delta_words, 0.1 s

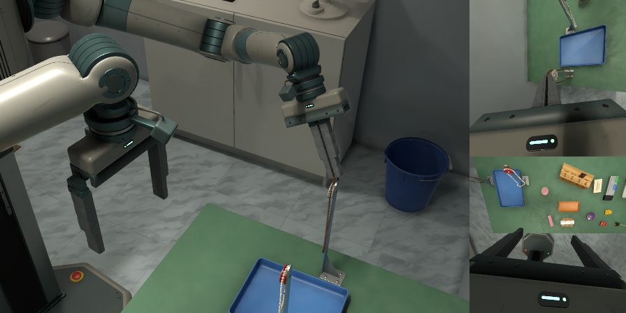R -163 608 584, 0 100 0, -59 0 -81, 128. L 208 767 863, 32 82 -47, -84 47 27, 3. Camera 1083, 0 64 77, 100 0 0

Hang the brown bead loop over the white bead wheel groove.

R right 0 tipaway 0 L right 10 down 10 away 19 tipnear 5 tipleft 3 close 3
